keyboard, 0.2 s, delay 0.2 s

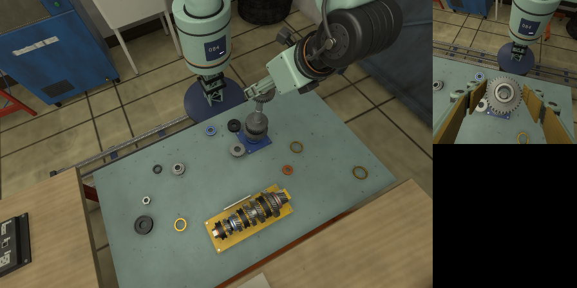R 107 523 450, -28 85 45, 85 0 53, 82. Camera 1618, -7 90 44, 100 7 0

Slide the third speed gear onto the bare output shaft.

> d1 f24 s1 x10
